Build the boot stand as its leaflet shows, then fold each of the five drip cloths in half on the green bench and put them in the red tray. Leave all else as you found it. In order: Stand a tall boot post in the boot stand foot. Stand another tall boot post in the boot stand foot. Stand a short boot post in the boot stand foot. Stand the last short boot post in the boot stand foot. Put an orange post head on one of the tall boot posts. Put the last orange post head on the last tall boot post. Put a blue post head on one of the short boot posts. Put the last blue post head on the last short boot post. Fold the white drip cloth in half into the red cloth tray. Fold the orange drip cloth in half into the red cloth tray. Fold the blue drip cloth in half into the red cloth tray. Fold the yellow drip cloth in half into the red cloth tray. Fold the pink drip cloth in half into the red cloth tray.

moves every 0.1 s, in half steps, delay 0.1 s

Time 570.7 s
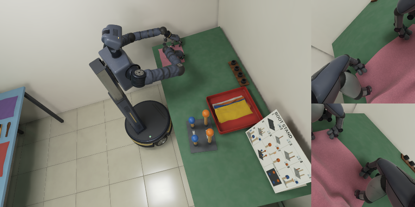C557 R483867586500600500593500538037t515518625i523569625m506570625r490540566l479539560e484804500 L480867631500600500400500503036t516481625i524430625m506429625r490460566l479461560e377815626

R533508502t500508499i501502500 L518506504t500490499i500502500m500502500r500500498l500499498
R529508502t500510499i501502500 L516506504500500500500t500486498i500504500m500504499r500500497l500500497
R525506501t500512498i501503500m501501500 L512504502t500487498
R517500500t500512498m501502500 L508498501t500492499r500500497l501500497
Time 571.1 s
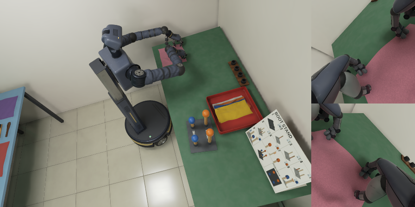C557 R488867586500600500593501538037t515517625i524570625m506570625r490540566l479539560e484803500 L482867631500600500400500504027t515475624i523434625m506432624r490460564l479461558e380814625

R509492499t499511498 L504490501i500501500m500501500r500500497
R500480500i500502500 L496478500t500501500l501499498
R492472499t499500500i499500500m499500500 L485472499t499507501i500494500m500496501r500501503l500501503
R484474496t500495501i499499500e506484500 L478474496r500501503l500501503
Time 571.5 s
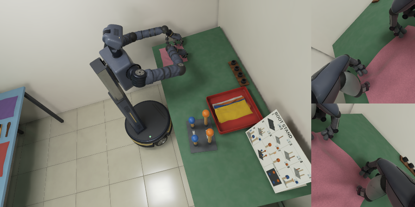C557 R489865586500600500593500537028t515529623i524572625m507572625r490540566l479539560e485802499 L483864631500600500400500504021t516470623i523435625m506433624r490460561l479460555e380813626

R486486497t500494501 L482486496
Ri500499500 L492496499r500500502l500500501
Ll500500501
hold
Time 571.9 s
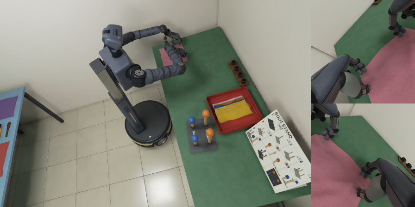C557 R487862586500600499593500537032t515524624i524571625m506571625r490540566l479539560e486800499 L480862631500600500400500504032t515476624i523429625m506429625r491461565l479462558e377813627

R496498499t500498500i500501500 L496498499t501502500i500499500m500499500r500499501l500499501
R491494496502500501500 L489496496
R482494496 L479496494
R471498493 L471498493
